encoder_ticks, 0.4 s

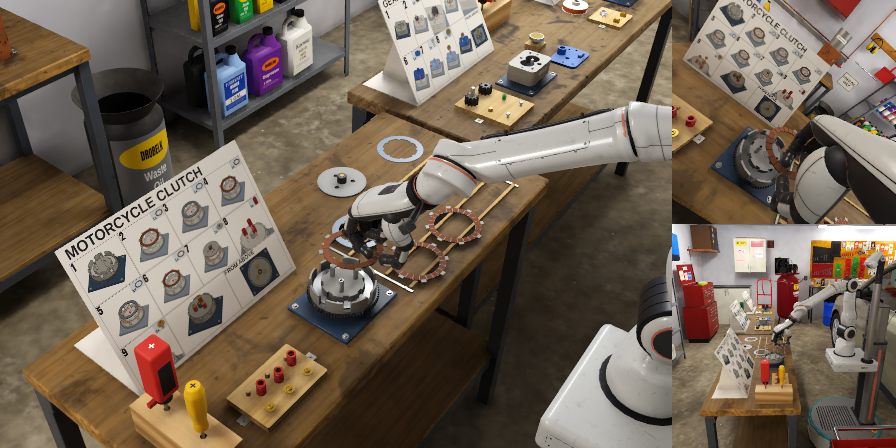R joints -17 -4 121 -30 35 23, 567 136 123, -2 -1 -100, 100 0 -2, 3, tips 24 48 155, 26 83 157, 9 62 94, -14 58 85, -29 54 80. Torso joints 474. Base. Camera -9 1026 1108, 46 -61 -65, -80 -61 0
1853,2000,3427,1710,2448,2308,3,24,48,155,26,83,157,9,62,94,-14,58,85,-29,54,80,474,0,0,2048

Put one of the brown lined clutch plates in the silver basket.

1803,2034,3431,1645,2433,2427,0,26,60,150,28,72,152,9,62,94,-14,57,85,-27,54,81,474,0,0,2048
